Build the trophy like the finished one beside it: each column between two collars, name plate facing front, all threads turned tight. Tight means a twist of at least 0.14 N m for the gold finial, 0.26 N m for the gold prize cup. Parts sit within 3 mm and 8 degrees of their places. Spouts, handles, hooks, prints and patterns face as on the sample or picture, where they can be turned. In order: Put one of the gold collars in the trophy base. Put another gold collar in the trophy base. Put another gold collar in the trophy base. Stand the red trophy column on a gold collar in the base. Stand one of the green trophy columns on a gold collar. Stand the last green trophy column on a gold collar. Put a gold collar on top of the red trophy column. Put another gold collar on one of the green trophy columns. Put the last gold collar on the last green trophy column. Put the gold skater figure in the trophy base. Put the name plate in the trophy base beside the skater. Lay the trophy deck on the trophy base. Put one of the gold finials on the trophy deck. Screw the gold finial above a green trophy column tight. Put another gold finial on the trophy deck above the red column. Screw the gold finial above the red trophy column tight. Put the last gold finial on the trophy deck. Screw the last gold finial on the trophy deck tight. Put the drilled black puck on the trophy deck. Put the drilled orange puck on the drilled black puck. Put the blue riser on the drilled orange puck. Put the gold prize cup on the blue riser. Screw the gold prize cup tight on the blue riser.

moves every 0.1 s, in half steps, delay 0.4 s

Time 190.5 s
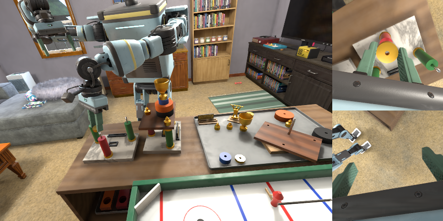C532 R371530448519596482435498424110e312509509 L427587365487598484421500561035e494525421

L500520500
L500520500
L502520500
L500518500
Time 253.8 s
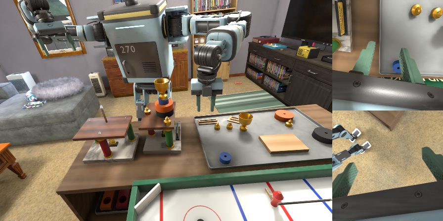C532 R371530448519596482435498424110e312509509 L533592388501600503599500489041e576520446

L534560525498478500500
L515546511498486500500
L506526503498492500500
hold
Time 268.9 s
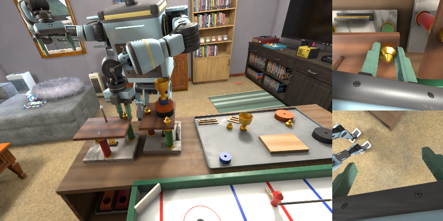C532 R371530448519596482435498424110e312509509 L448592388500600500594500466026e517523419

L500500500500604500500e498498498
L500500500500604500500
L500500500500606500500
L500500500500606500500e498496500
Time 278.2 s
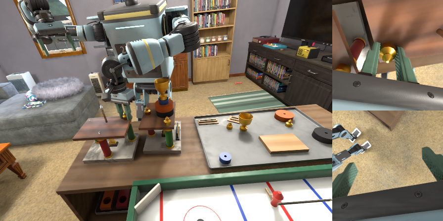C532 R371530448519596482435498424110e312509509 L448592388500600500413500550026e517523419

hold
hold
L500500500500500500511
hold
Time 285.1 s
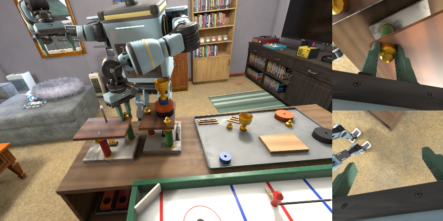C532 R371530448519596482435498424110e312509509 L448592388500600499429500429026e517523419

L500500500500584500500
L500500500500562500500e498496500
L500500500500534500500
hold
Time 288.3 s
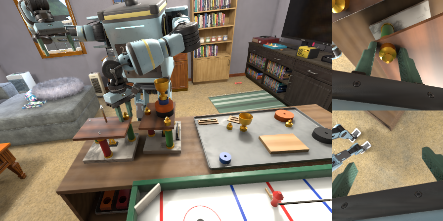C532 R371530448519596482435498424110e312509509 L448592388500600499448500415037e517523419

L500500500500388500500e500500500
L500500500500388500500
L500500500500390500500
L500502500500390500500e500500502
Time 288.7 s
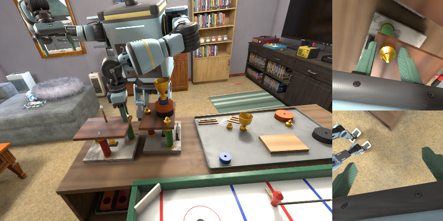C532 R371530448519596482435498424110e312509509 L448592388500600500527499404037e517523419

L500500500500388500500
L500500500500392500500
L500502500500412500500
L500500500500438500500e502496498
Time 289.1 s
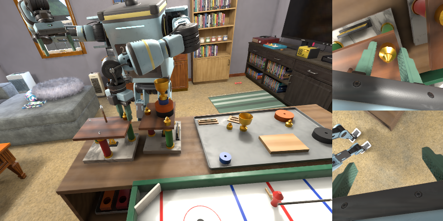C532 R371530448519596482435498424110e311509509 L448593388500600500589500454037e517524419

L500500500500466500500
hold
hold
L500500500500500500487
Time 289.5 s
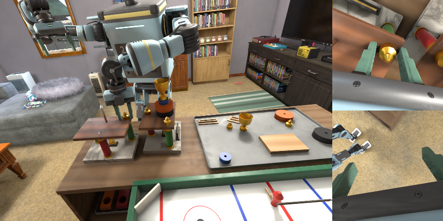C532 R371530448519596482435498424110e312509509 L448592388500600500597500523037e517525419

L500500500
hold
hold
L500500500500504500500
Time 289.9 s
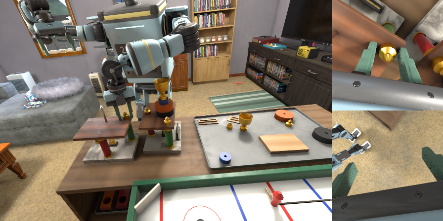C532 R371530448519596482435498424110e311509509 L448592388500600500595500532037e517524419

L500500500500522500500
L500500500500546500500
L500500500500572500500
L500500500500592500500e500496500
L500500500500602500500
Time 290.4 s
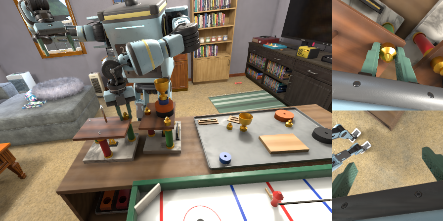C532 R371530448519596482435498424110e311509509 L448593388500600500595500532026e517524419

L500500500500606500497
L500500500500606500500e500496500
L500500500500606500500
L500500500500606500500
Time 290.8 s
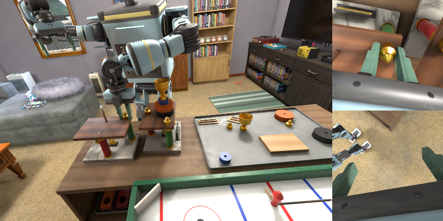C532 R371530448519596482435498424110e311509509 L448593388500600500599500484027e517524419

L500500500500606500500
L500500500500606500500e498494500
L500500500500606500500
L500500500500606500500
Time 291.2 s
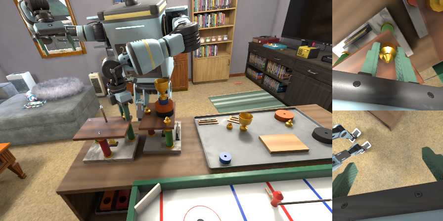C532 R370530448519596482435498424110e312509509 L448593388500600500560500420026e517523419

L500500500500606500500
L500500500500606500500e498496500
L500500500500608500500
L500500500500608500500
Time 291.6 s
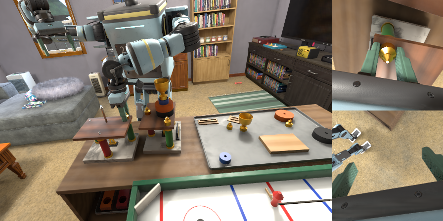C532 R371530448519596482435498424110e312509509 L448593388500600500487500401027e517523419

L500500500500606500500e500496500
L500500500500606500500
L500500500500602500500
L500500500500584500500
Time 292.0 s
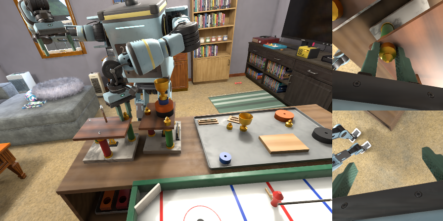C532 R371530448519596482435498424110e312509509 L448593388500600500421500438027e517523419

L500500500500562500500
L500500500500534500500
L500500500500514500500
hold
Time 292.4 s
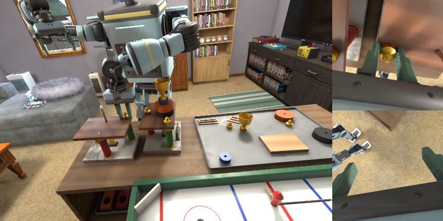C532 R371530448519596482435498424110e312509509 L448593388500600500400500509027e517523419

hold
L500500500500500500494
hold
hold
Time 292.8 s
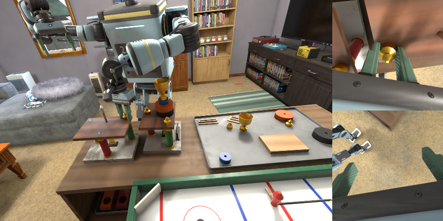C532 R371530448519596482435498424110e312509509 L448593388500600500407500537026e517524419

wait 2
L500500500500506500500
L500500500500514500500e498492500
L500500500500518500500
L500500500500518500500
hold
L500500500500508500500
hold
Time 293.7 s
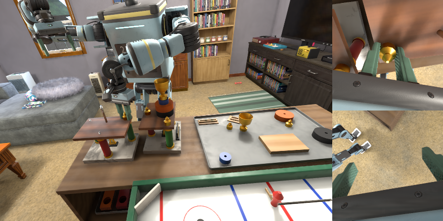C532 R371530448519596482435498424110e312509509 L448593388500600500409500541026e517523419

hold
L500500500500502500511
hold
hold
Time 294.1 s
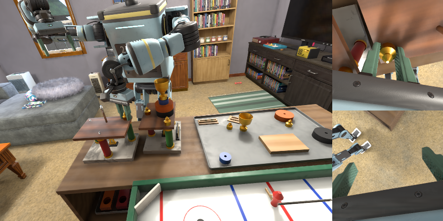C532 R371530448519596482435498424110e312509509 L448593388500600500412500548026e517523419

hold
L500500500500498500500
L500500500500480500500
L500500500500458500500
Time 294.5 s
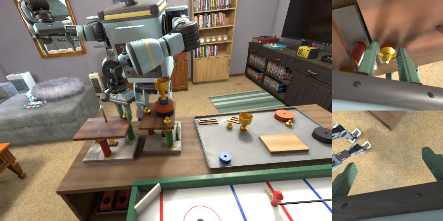C532 R371530448519596482435498424110e312509509 L448593388500600500412500548037e517523419

L500500500500432500500
L500500500500414500500e500498498
L500500500500404500500
L500498500500402500500
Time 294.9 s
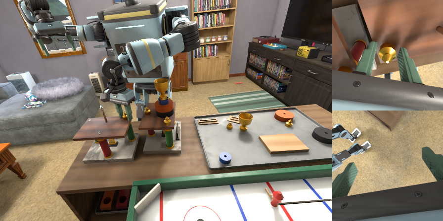C532 R371530448519596482435498424110e312509509 L448593388500600500410500543037e517523419

L500498500500402500500e500498500
L500502500500402500500
L500500500500402500500
L500500500500402500500e498500500
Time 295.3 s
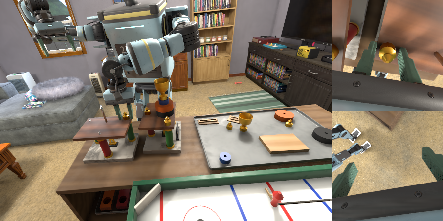C532 R371531448519596482435498424110e311509509 L448593388500600500401500486037e517523419

L500500500500402500500
L500500500500402500500
L500502500500402500500e498500500
L500500500500406500500
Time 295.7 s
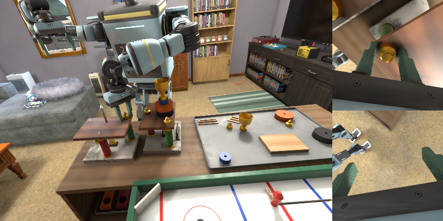C532 R371530448519596482435498424110e312509509 L448592388500600500435500424037e517523419

L500498500500422500500
L500498500500442500500
L500480500500462500500
L504460498500474500500e506474499
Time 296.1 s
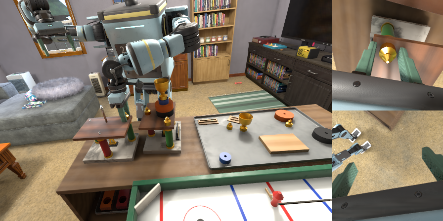C532 R371530448519596482435498424110e312509509 L448593388500600499503499400037e517523419

L517440491500474500500
L533436485500468500500
L554444477500464500500
L569458468500462500500
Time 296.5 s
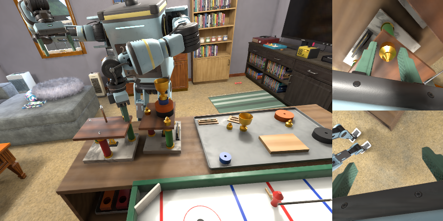C532 R371530448519596482435498424110e312509509 L448591388500600500546500411037e517523419

L579468465502464500500
L583474465502464500504e557482511
L583480467500464500500
L583486471500464500500
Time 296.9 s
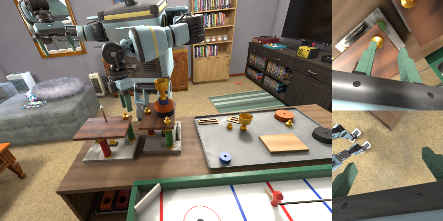C532 R370530448519596482435498424110e312509509 L454578385500600499566499424037e524516419

L585490473500462500500
L585496475500462500500
L584502479500464500500e549496518
L584506483500464498500
